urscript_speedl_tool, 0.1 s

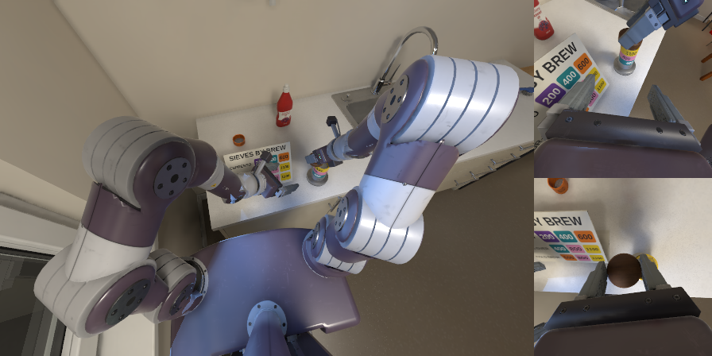R 180 563 418, -22 86 46, 90 0 43, 58. L 59 563 332, 68 55 48, 59 -2 -81, 94. Camera 735, 0 86 50, 100 0 0

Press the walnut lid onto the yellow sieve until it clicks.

speedl(in_tool([-0.088, 0.007, 0.005, -0.08, 0.01, 0.14]), a=5) # right
rq_move(124) # right
speedl(in_tool([0.001, 0.003, 0.000, 0.00, 0.00, 0.00]), a=5) # left
rq_move(0) # left
